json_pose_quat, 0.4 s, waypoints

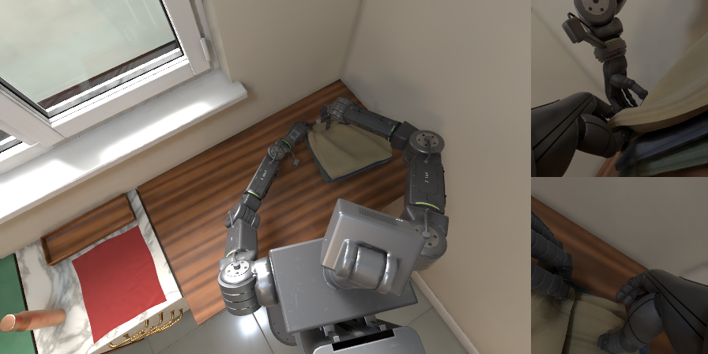R 645 -210 52, -10 -1 -99, 99 -2 -10, 52, tips 13 7 104, 18 71 105, 3 72 105, -10 72 102, -23 73 92. L 622 -128 46, 42 -57 -71, -42 57 -71, 0, tips 16 -41 101, 20 -54 107, 2 -46 105, -11 -41 102, -23 -43 92. Base. Camera 50 124 1068, 37 -3 -93, -21 -98 -5
{"right": {"position": [0.645, -0.210, 0.052], "rotation": [0.033, -0.714, -0.698, 0.041], "gripper": 0.052, "thumb": [0.013, 0.007, 0.104], "index": [0.018, 0.071, 0.105], "middle": [0.003, 0.072, 0.105], "ring": [-0.010, 0.072, 0.102], "little": [-0.023, 0.073, 0.092]}, "left": {"position": [0.622, -0.128, 0.046], "rotation": [0.120, -0.289, 0.877, -0.364], "gripper": 0.000, "thumb": [0.016, -0.041, 0.101], "index": [0.020, -0.054, 0.107], "middle": [0.002, -0.046, 0.105], "ring": [-0.011, -0.041, 0.102], "little": [-0.023, -0.043, 0.092]}, "base": [0.000, 0.000, 0.000]}

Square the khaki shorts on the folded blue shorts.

{"right": {"position": [0.646, -0.209, 0.039], "rotation": [0.027, -0.690, -0.722, 0.031], "gripper": 0.051, "thumb": [0.013, 0.007, 0.105], "middle": [0.003, 0.071, 0.105], "ring": [-0.010, 0.073, 0.102]}, "left": {"rotation": [0.120, -0.288, 0.878, -0.363], "thumb": [0.018, -0.065, 0.085], "index": [0.016, -0.027, 0.095], "middle": [0.004, -0.037, 0.100], "ring": [-0.011, -0.042, 0.102]}}
